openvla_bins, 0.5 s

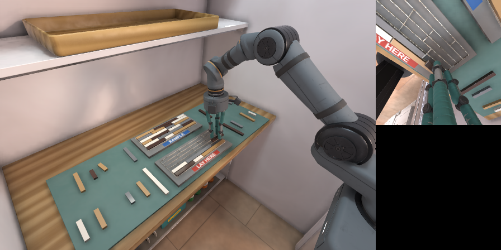R 129 42 851, 9 84 53, -64 -36 68, 24. Camera 612, 4 -79 -61

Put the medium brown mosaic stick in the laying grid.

126 133 129 128 120 122 37
